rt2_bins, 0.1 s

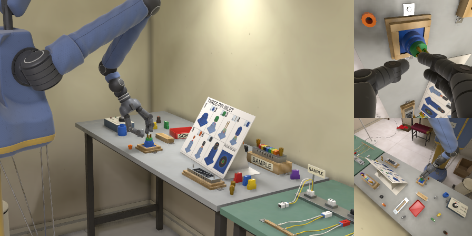R 660 -136 96, 31 -41 -86, 89 -18 41, 19, tips 0 -18 176, 15 17 178, -15 30 178. Camera -1011 -2245 859, 65 72 -25, 75 -66 1

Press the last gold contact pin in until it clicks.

0 129 128 133 128 128 128 231 128 128 128 128 127 128 128 128 128
